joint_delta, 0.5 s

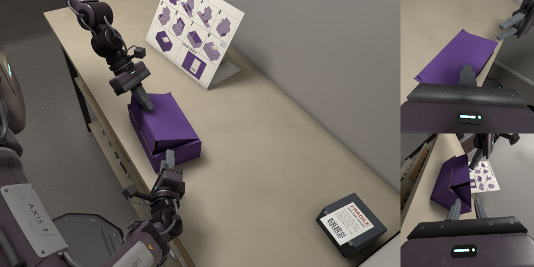R joints 32 72 -92 104 22 32 -21, 401 -150 961, 45 88 -18, 39 -2 92, 32. L joints 77 54 -109 119 -25 -13 80, 427 35 984, 27 -60 -75, -87 -49 8, 0. Torso joints 851. Base. Camera 198 -618 1665, 35 55 -76, 87 -48 6

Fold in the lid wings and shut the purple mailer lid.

R403488622387656605964504 L507409478451409464555501 B500500500
